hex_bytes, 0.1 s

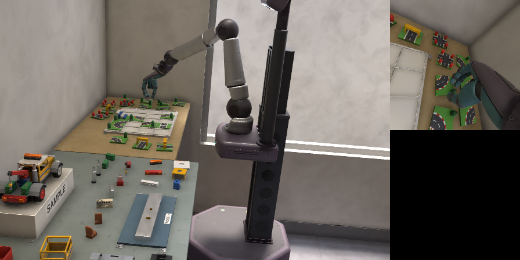R -200 553 2017, 0 100 -2, -88 1 47, 20, tips 15 29 125, 24 65 125, 7 64 126, -10 40 66, -22 39 60. Base. Camera 623, 2 34 94, 100 -6 0

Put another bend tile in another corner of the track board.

75E8DF811800802742CAF800800800800800800800800800800800800800800800800800800
